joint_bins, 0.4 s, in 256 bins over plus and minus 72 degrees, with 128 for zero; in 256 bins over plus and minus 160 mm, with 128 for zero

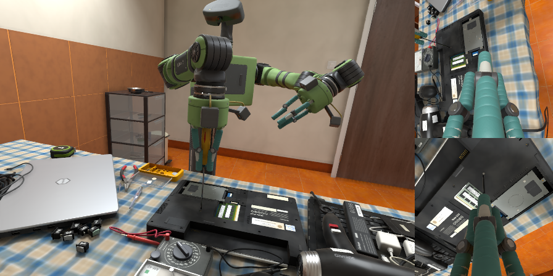R joints 84 31 -60 34 64 -101 54, 614 -376 146, -1 0 -100, -82 -58 1, 13. L joints 82 3 -64 43 -65 86 94, 546 -99 218, -29 -73 -62, -86 49 -17, 24. Torso joints 641. Camera 1033 -599 340, -85 46 -27, 46 89 6

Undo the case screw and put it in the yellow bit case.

127 126 134 124 123 128 209 0 128 128 128 127 128 128 128 60 128
